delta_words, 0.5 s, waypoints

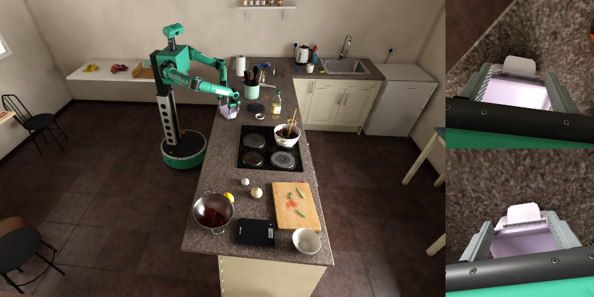R 70 1231 1941, -2 100 7, -86 2 -51, 75. L -27 1231 2100, 0 100 -1, 86 1 51, 75. Base. Camera 1305, -2 65 76, 100 3 0

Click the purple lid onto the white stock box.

R left 5 down 2 away 7 tipaway 1 ccw 1 tipleft 1 close 1 L right 5 up 2 near 3 tipnear 1 ccw 1 tipright 1 close 1 B500500500
